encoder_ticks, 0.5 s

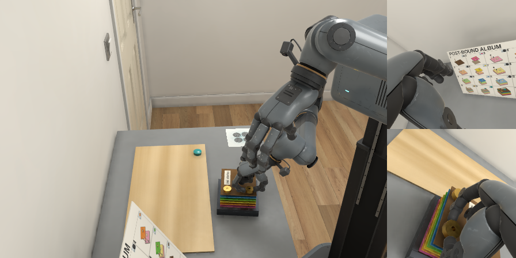R joints -14 16 -38 119 -33 -94 83, 397 -185 940, 0 1 -100, 65 -76 -1, 11, tips 17 27 108, 25 64 110, 6 45 64, -14 43 57. L joints 98 57 -64 86 -102 85 -129, 604 60 1367, 0 0 -100, -100 0 0, 96, tips 17 13 122, 29 -106 123, 6 -107 125, -18 -107 121. Torso joints 818. Base. Camera 1103 476 1858, -49 -66 -58, -79 61 -3
1885,2227,1612,3399,1678,979,2989,11,17,27,108,25,64,110,6,45,64,-14,43,57,3168,2697,1316,3027,883,3012,577,96,17,13,122,29,-106,123,6,-107,125,-18,-107,121,818,0,0,2048

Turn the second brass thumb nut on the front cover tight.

1874,2601,1640,3538,2075,1396,2551,19,17,22,107,27,69,110,6,45,65,-13,42,57,3167,2697,1316,3025,883,3011,576,96,17,13,122,29,-106,123,6,-107,125,-18,-107,121,818,0,0,2048
